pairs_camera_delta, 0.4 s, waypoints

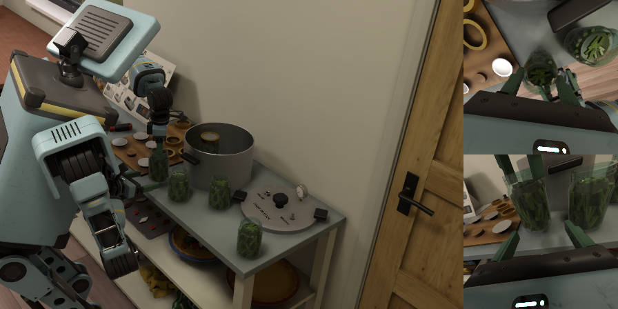R -308 92 1879, 65 -14 74, 72 40 -56, 92. L -261 -10 1887, -7 87 49, 9 50 -86, 64. Base. Camera 1082, 7 -87 -49

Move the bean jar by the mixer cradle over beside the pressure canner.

R: position x=-1 y=+0 z=+0 rotation rx=+0.0 ry=+0.0 rz=-0.1 | L: position x=+3 y=+6 z=-5 rotation rx=+0.2 ry=-0.1 rz=-0.3 grip=-11 | base forward=+0 left=+0 turn_left=+0.0
